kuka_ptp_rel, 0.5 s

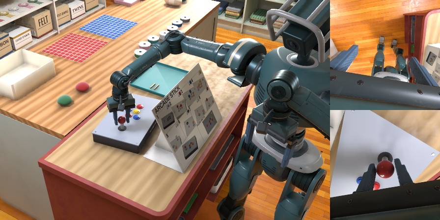R joints 65 81 -80 84 -92 74 113, 401 -540 100, 0 0 -100, 94 -34 0, 41. L joints 111 38 -75 103 -66 113 -108, 389 149 426, 0 0 -100, 0 -100 0, 110. Torso joints 499. Base. Camera 1089 527 1114, -53 -60 -60, -76 64 2

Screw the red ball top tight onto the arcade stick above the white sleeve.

R: PTP_REL {A1 -1.51, A2 -0.23, A3 1.86, A4 -0.30, A5 -0.09, A6 0.63, A7 -55.62}
